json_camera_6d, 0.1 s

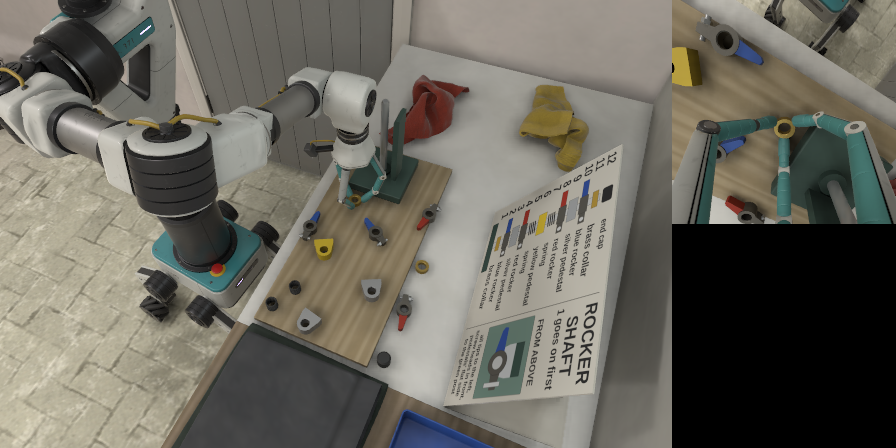R 41 -54 1136, 5 56 83, 43 -76 49, 22, tips 0 -16 199, 15 9 199, -16 9 199. Camera 937, -5 -56 -83
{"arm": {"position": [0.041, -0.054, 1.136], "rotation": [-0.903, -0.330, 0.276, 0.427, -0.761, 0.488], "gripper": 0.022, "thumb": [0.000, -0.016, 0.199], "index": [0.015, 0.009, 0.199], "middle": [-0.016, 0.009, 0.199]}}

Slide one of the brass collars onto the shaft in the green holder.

{"arm": {"position": [0.040, -0.070, 1.114], "rotation": [-0.908, -0.321, 0.268, 0.415, -0.766, 0.491], "gripper": 0.007, "thumb": [0.000, -0.007, 0.196], "index": [0.002, 0.001, 0.194], "middle": [-0.001, 0.001, 0.194]}}
